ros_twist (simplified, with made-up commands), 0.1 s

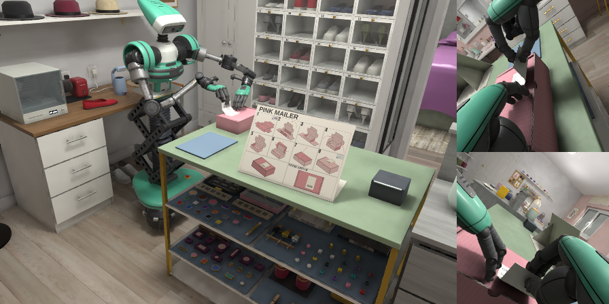R 526 -17 974, 54 -7 -84, 83 -11 55, 0, tips 14 43 122, 23 52 125, 5 52 125, -10 43 56, -22 42 51. L 539 98 917, 5 -15 -99, -21 96 -16, 96, tips 15 22 117, 21 -116 118, 3 -119 119, -12 -117 116, -28 -112 96. Base. Camera 1611 -1578 1594, -50 74 -44, 82 57 3

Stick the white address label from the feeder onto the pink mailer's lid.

right_twist: {linear: {x: 0.000, y: 0.000, z: 0.000}, angular: {x: 0.00, y: 0.00, z: 0.00}}
right_gripper: {position: 0.000}
right_thumb: {thumb_x: 0.000, thumb_y: 0.000, thumb_z: 0.000}
right_index: {index_x: 0.000, index_y: 0.000, index_z: 0.000}
right_middle: {middle_x: 0.000, middle_y: 0.000, middle_z: 0.000}
right_ring: {ring_x: 0.000, ring_y: 0.000, ring_z: 0.000}
right_little: {little_x: 0.000, little_y: 0.000, little_z: 0.000}
left_twist: {linear: {x: 0.000, y: 0.000, z: 0.000}, angular: {x: 0.00, y: 0.00, z: 0.00}}
left_gripper: {position: 0.096}
left_thumb: {thumb_x: 0.000, thumb_y: 0.000, thumb_z: 0.000}
left_index: {index_x: 0.000, index_y: 0.000, index_z: 0.000}
left_middle: {middle_x: 0.000, middle_y: 0.000, middle_z: 0.000}
left_ring: {ring_x: 0.000, ring_y: 0.000, ring_z: 0.000}
left_little: {little_x: 0.000, little_y: 0.000, little_z: 0.000}
cmd_vel: {linear: {x: 0.000, y: 0.000}, angular: {z: 0.00}}
